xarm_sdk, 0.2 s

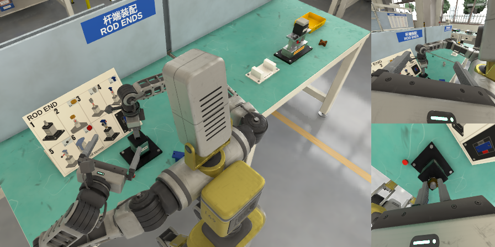R 418 29 157, 0 0 -100, 88 -48 0, 23. L 185 203 458, 60 -80 -7, -79 -58 -20, 110. Base. Camera -299 364 1100, 50 -41 -76, -66 -75 -2
right.set_servo_cartesian([418.0, 29.2, 157.5, 179.9, 0.0, 61.1])
right.set_gripper_position(180)
left.set_servo_cartesian([184.8, 203.3, 457.6, -109.1, -77.7, -124.3])
left.set_gripper_position(850)
base.move(0.0, 0.0, 0.0)

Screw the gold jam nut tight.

right.set_servo_cartesian([419.2, 29.4, 157.5, 180.4, 0.0, 32.5])
right.set_gripper_position(143)
left.set_servo_cartesian([185.2, 203.4, 457.4, -109.1, -77.7, -124.3])
